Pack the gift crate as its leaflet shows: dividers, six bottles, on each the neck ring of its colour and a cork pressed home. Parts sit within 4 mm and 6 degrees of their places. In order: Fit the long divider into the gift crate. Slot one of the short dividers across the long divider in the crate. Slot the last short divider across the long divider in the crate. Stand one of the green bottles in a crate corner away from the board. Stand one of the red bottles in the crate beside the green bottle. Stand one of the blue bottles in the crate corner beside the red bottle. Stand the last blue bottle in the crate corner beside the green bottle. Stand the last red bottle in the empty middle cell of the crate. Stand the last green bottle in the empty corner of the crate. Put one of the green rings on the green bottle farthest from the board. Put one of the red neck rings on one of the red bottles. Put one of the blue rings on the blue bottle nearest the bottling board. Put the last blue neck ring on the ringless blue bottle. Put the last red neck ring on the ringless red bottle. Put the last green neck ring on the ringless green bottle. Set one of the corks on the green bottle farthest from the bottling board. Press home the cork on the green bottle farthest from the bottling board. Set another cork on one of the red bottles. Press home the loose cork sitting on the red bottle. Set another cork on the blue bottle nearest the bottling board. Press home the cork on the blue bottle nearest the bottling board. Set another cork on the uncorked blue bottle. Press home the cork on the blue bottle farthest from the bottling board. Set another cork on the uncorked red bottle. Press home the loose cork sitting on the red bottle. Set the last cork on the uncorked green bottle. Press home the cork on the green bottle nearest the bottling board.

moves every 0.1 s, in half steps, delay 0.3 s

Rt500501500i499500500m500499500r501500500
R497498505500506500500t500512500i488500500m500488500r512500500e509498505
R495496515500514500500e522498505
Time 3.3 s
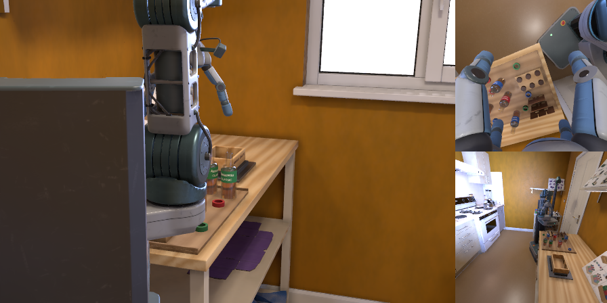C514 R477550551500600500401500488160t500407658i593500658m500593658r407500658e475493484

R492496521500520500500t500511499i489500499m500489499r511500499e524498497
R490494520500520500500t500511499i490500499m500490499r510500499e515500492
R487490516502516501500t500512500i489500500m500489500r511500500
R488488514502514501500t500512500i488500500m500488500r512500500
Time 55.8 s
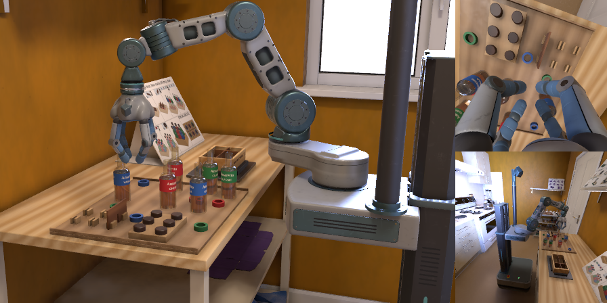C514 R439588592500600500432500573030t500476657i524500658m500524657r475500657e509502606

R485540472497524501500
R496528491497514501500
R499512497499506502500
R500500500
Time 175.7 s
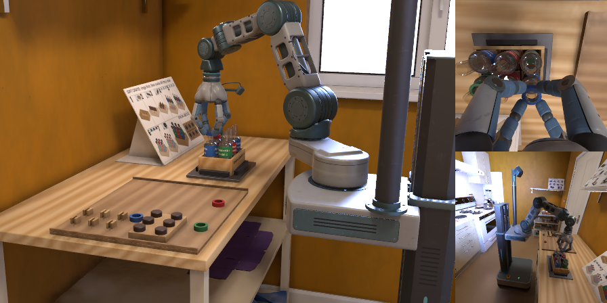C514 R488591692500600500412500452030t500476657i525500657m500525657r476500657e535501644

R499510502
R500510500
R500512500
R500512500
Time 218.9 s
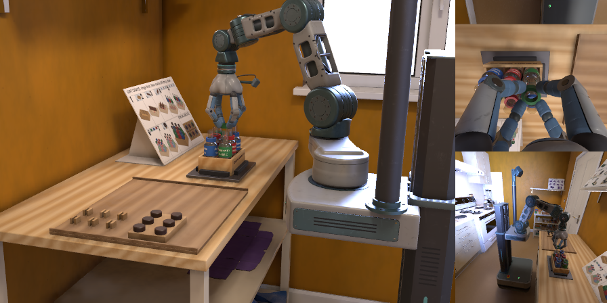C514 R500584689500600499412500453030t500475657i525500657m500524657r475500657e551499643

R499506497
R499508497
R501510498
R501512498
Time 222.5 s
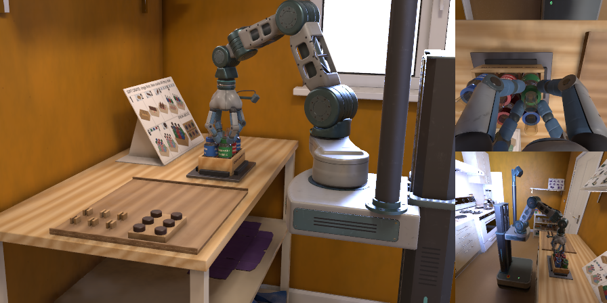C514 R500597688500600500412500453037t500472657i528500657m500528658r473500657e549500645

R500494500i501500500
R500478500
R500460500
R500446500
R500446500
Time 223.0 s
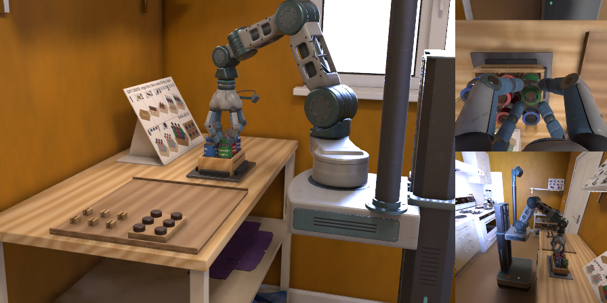C514 R500596688500600499412500453043t500469657i531500657m500531658r469500657e549500645

R499456502
R500470500
hold
hold
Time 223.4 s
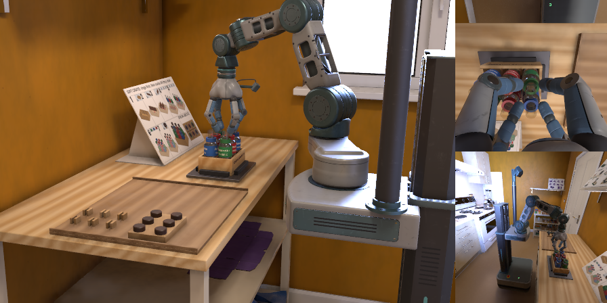C514 R500586688500600500412500453044t500469657i531500658m500531658r469500657e551498643

hold
hold
Rt500498501i503500501m500502501r497500501
Rt500486504i519500505m500514504r479500505
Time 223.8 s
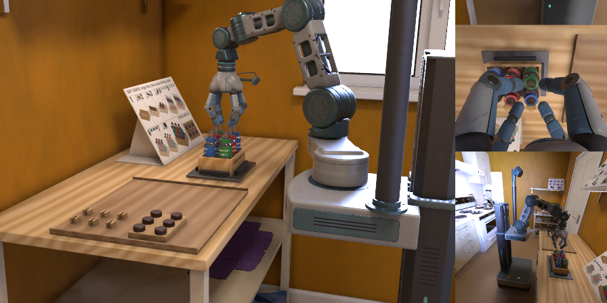C514 R500583688500600500412500453044t500469657i531500658m500531658r469500657e551498642

Rt500465505i551500503m500536505r445500502
Rt500451502i578500487m500552501r422500486
Rt500455496i564500482m500548496r437500482
Rt500472494i537500483
Rt500488496i515500491r484500490
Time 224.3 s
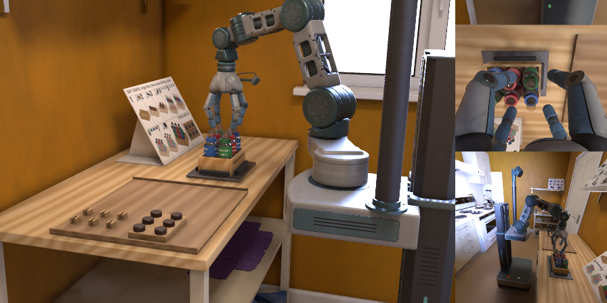C514 R500583688500600500412500453091t500444663i564500663m500554663r434500663e551498642

Ri511500491r489500492
Ri510500492r491500493
R497500492t500510500m500491499
R493504474500498500500t500512500m500489499
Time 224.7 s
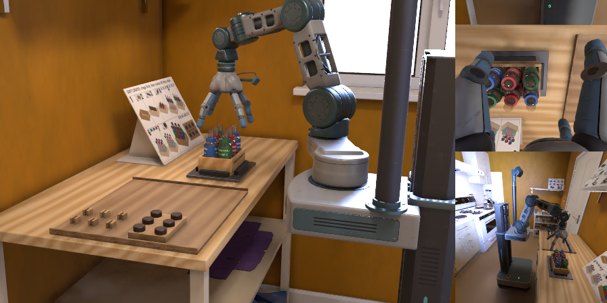C514 R500583688500600500412500453160t500407657i616500645m500592658r383500644e551498642

R487508451500496500500t500511500m500490500
R480512425500496500500t500511500m500489500
R475516409500496500500t500511500m500489500
R473518399500496500500t500511500m500489500
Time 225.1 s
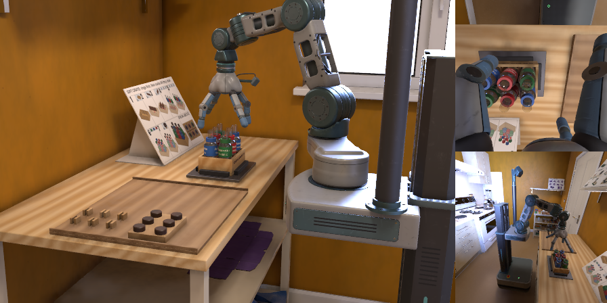C514 R499583685500600500412500452148t500417658i624500639m500584658r376500639e552497641

R472518396500496500500t500511500m500489500
R472518396500496500500t500511500m500489500
R471518398498496499500t500511500m500489500
R471520398497494501500t500511500m500489500
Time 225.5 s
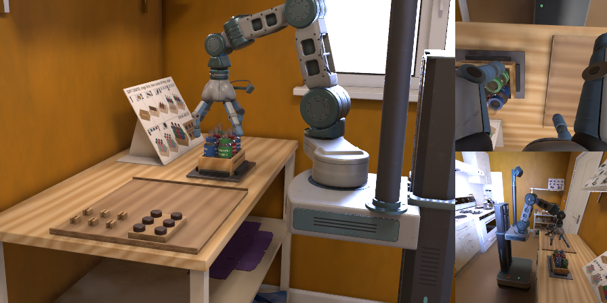C514 R494587666500600500414500449122t500431658i624500638m500572658r376500638e552495634

R473520399t500512500m500489500
R474520397498496499500t500512498m500489499
R472520396498496499500t500512488m500488499
R471522398500494500500t500512479m500488490
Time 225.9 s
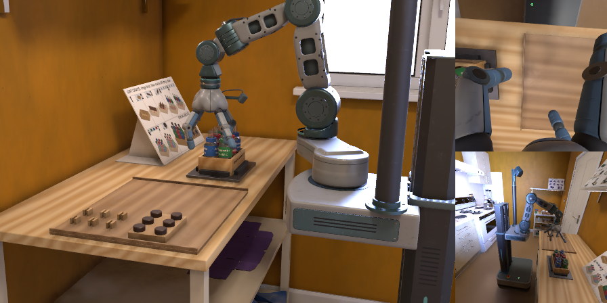C514 R488591644500600500416500447095t500445658i624500638m500559658r376500638e551494628

R473522399t500513474m500488483
R474522397497496501500t500511482m500487472
R474522397497496501500t500503491m500488478e458508476
R471520398500494500500t500502497m500491486
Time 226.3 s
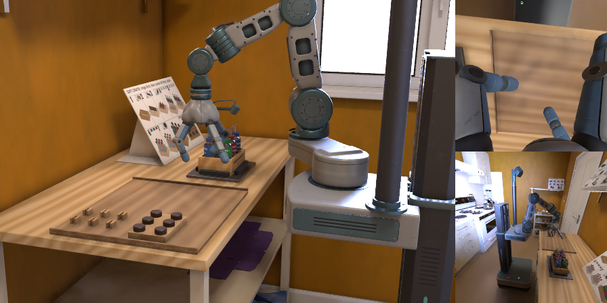C514 R482595622500600501417501444063t500462641i624500638m500544653r376500638e545494622

R473522399500494500500t500502499m500497495
R471524398t500501500m500498498
R473528403497496501500t500502498i499500501m500495497r501500501
R477532412497494501500t500501499i500500499m500498499r500500499
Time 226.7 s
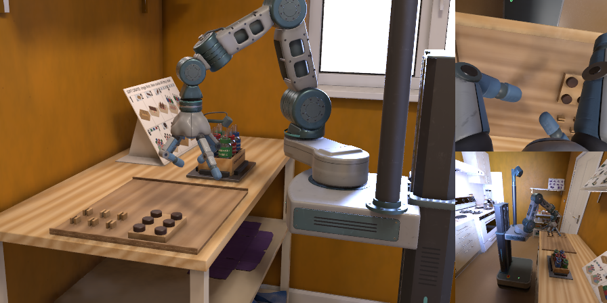C514 R477599603500600501419501442043t500469628i624500638m500531629r376500638e536495616

R482536430t500501500m500500501
R489536456500496500500i501500499r499500499
R493528478m500501501
hold
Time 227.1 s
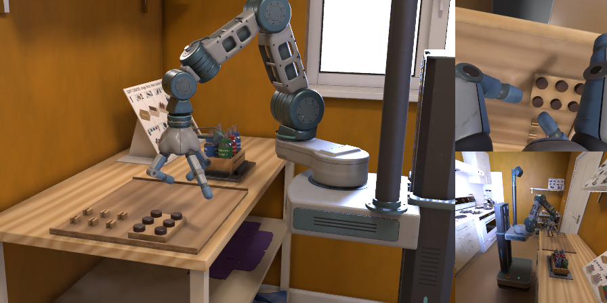C514 R471606581500600500421500439037t500471627i623500639m500527626r377500639e524497606

R501504498
R502500501
hold
R500506500
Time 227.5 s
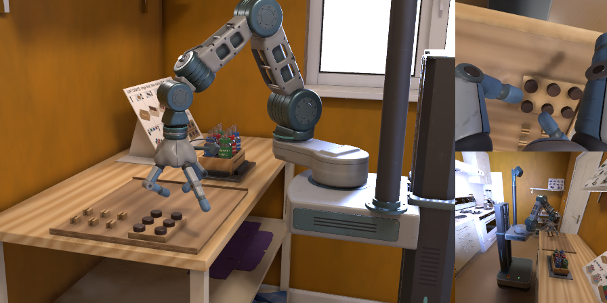C514 R469611576500600500422501438038t500471628i624500638m500528627r376500638e518500601

R500520500
R500538500
R500554500
R500556500499500502500
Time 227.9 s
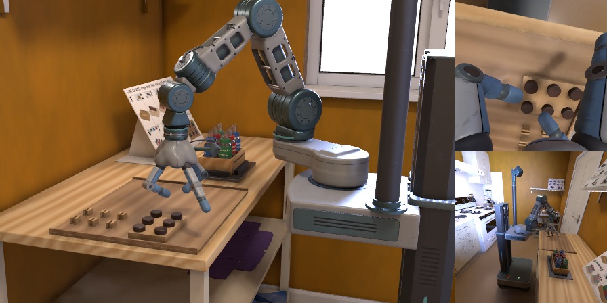C514 R469612576500600500422500438038t500471628i624500638m500528627r376500638e518500601

R502546501
R501532503
R499522502
R500516500
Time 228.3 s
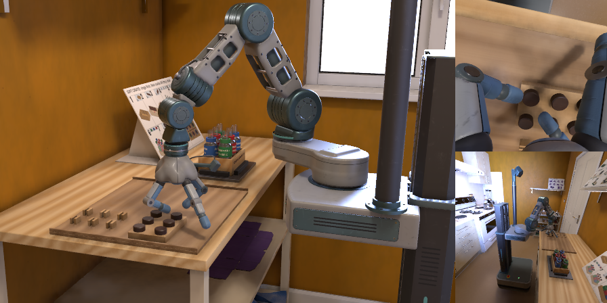C514 R469623576500600500422500438038t500471628i624500638m500528627r376500638e513503599

hold
hold
hold
Rt500505500m500495500
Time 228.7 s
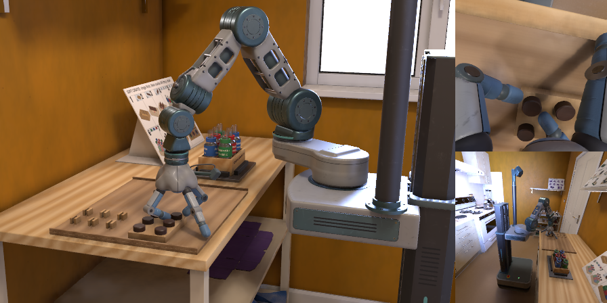C514 R470627577500600500422500438037t500472627i624500638m500528627r376500638e510505597

hold
Rt500505500m500495500
Rt500504501m500495501
Rt500504501m500496501
Rt500500499i499500501m500499499r501500501
Rt500501498i495500505m500497497r505500504
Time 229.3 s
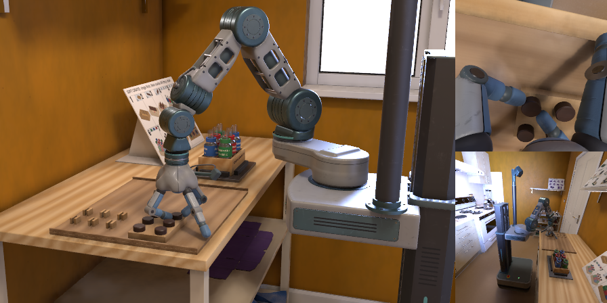C514 R470627576500600500422500438028t500477627i624500638m500524627r376500638e510506597

Rt500502497i493500506m500495495r507500506
Ri493500506r507500506
Rt500503498i493500505m500495497r507500505
Ri493500505r507500505
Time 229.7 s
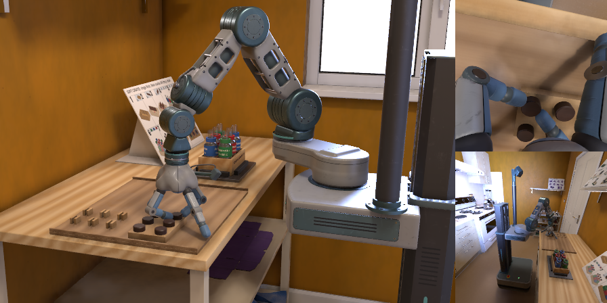C514 R470627576500600500422500438025t500478627i623500639m500522627r377500639e510506597

R500496500i493500505r507500505
R500490500i493500505r507500505
R500484500i493500505r507500505
R499474502i493500505r507500505
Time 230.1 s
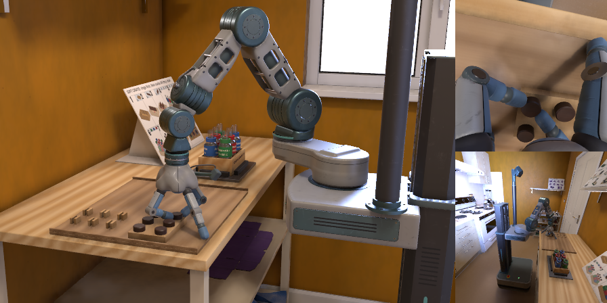C514 R470627576500600500422500438024t500479626i616500645m500521626r384500645e510506597

R501460503i493500504r507500504
R501442512i494500503r507500504
R506426532500498500500
R509420556i495500502r505500502
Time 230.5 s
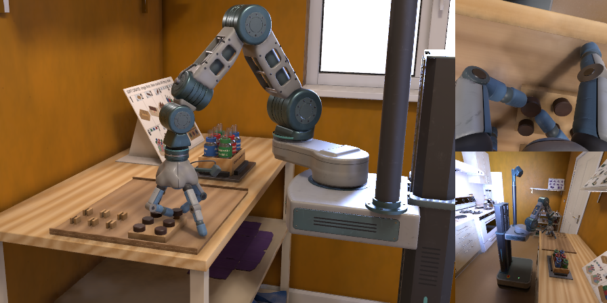C514 R470624577500600500422500438024t500479626i608500650m500521626r392500650e512504598

R514428579i495500503
R517442594501498498500r503500501
R519454604
R518462606
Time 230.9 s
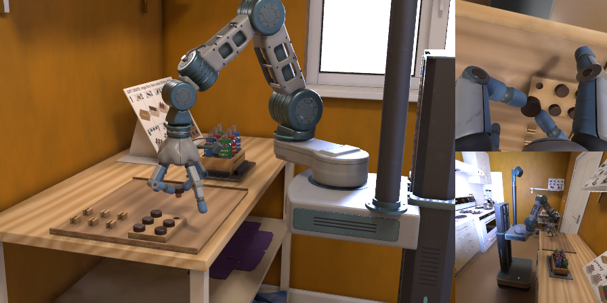C514 R471609583499600500422499437024t500479626i602500654m500521626r399500654e522498606

R518466606
R520468607i501500499r501500501
R519466608500498500500
R517466607
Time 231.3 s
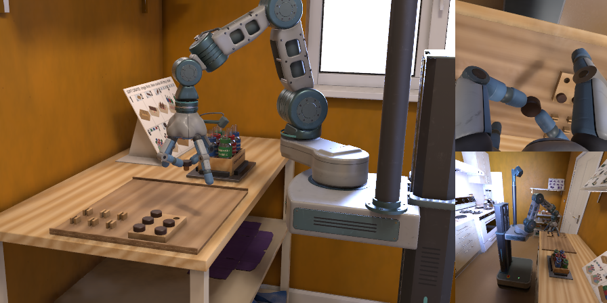C514 R474599604500600499423499436024t500479626i598500656m500521626r402500655e534495616

R519468608i499500500e529504531
R519470608503500499500e523506530
R521474609503498499500
R519476608
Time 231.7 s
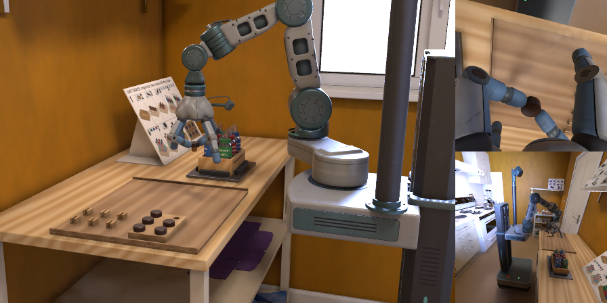C514 R478592627500600499424499435024t500479626i599500655m500521626r402500656e543494623

R519480608
R518484610
R520488611
R520490611502498501500
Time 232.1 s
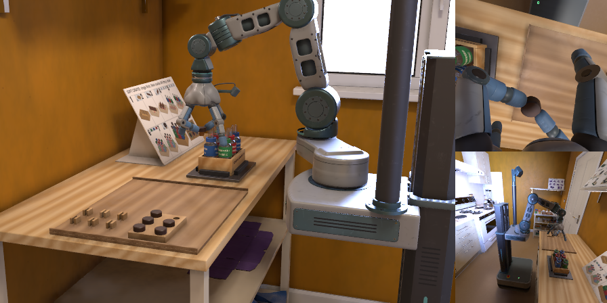C514 R483586650500600499424500435024t500479626i597500656m500521626r403500656e547495629

R519492613
R520492611
R519492613
R520494611503498499500
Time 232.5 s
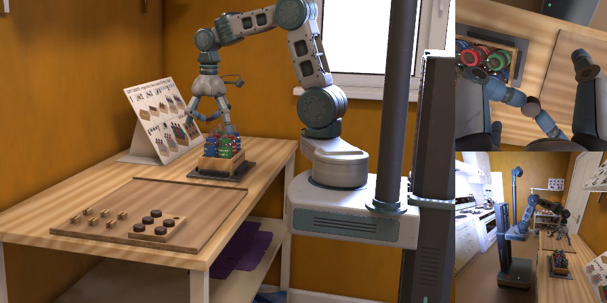C514 R487583673500600499425499434024t500479626i597500656m500521626r403500656e546497637

R520498611
R516504605
R514516592
R511526571
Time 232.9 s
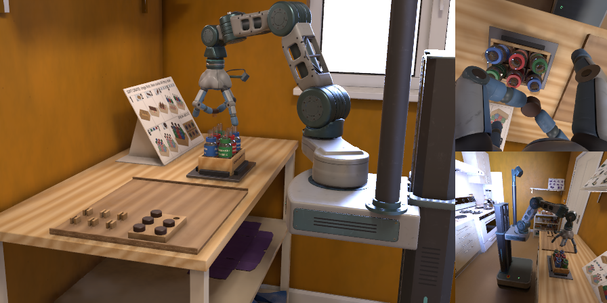C514 R491581697500600499426499433024t500479626i597500656m500521626r403500656e542502648

R505534538502498501500e496526529
R501532512e502514514
R500518500
hold
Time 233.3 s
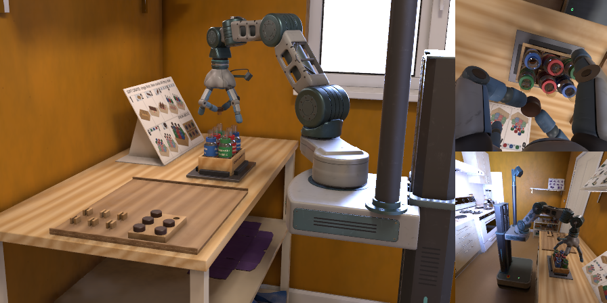C514 R495584717500600499426499433024t500479626i597500656m500521626r403500656e538510660

hold
hold
R500502500
R499504497
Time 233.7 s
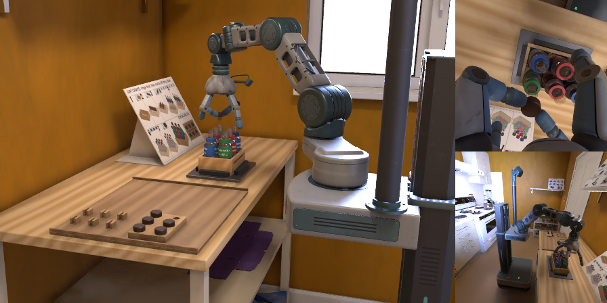C514 R495588718500600500427500432024t500479626i597500656m500521626r403500656e539512662

R500508496
R500510496
R500510500
R500512500
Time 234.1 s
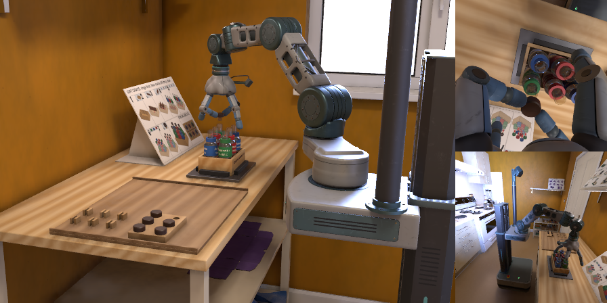C514 R495589718500600500427500432024t500479626i597500656m500521626r403500656e539512662

R500512500
R500512500
R500510500
R500510500
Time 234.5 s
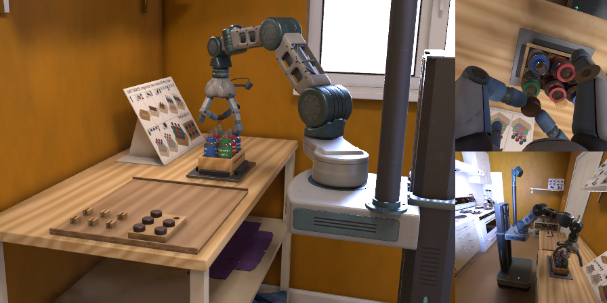C514 R495591718500600500426500432024t500479626i597500656m500521626r403500656e539512662

R500512500
R500512500
hold
hold
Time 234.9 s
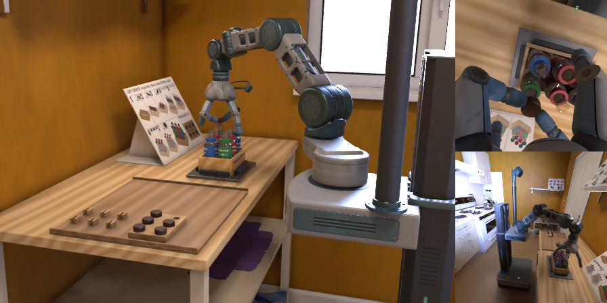C514 R495594718500600500426500432024t500479626i597500656m500521626r403500656e538513662

hold
Rt500502499m500497498
Rt500501500m500499500
Rt500498500m500502500
